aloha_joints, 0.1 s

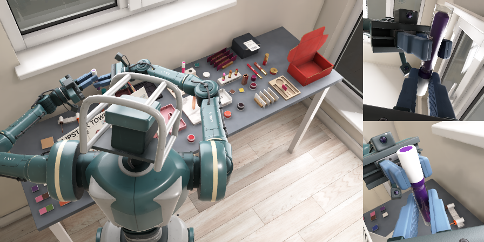R joints 89 2 -102 59 -9 39 -85, 520 212 334, -10 95 -30, 99 11 0, 15. L joints 37 71 -49 105 15 32 -121, 516 219 377, 55 -81 20, 83 56 0, 16. Torso joints 479. Base. Camera -455 -97 1366, 60 -3 -80, -1 -100 2
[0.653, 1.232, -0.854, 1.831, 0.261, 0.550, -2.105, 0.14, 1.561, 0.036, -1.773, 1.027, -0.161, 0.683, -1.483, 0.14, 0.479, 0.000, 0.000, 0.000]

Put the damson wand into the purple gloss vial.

[0.650, 1.232, -0.853, 1.830, 0.262, 0.552, -2.108, 0.28, 1.560, 0.036, -1.771, 1.028, -0.160, 0.683, -1.483, 0.00, 0.479, 0.000, 0.000, 0.000]
